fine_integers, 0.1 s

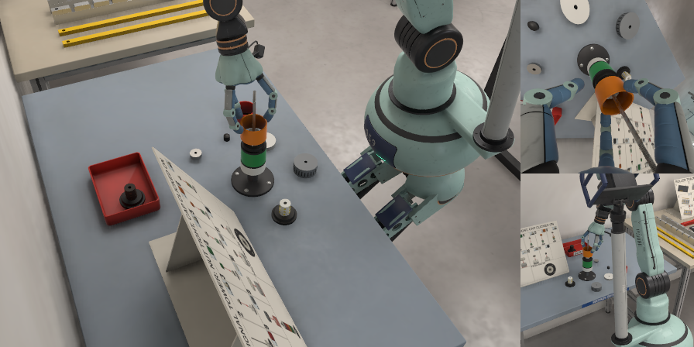R 428 37 956, -7 35 -93, -13 92 36, 63, tips 0 -46 146, 33 16 146, -33 16 146. Base. Camera 768 804 1712, -29 -61 -74, -91 41 2
42788,3662,95556,2170,-30385,-5634,6341,0,-4580,14636,3309,1598,14628,-3294,1587,14636,0,0,0

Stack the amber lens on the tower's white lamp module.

42804,3663,93847,2150,-30450,-5583,4891,0,-4598,14679,2201,1431,14360,-2183,1419,14367,-17,21,-1
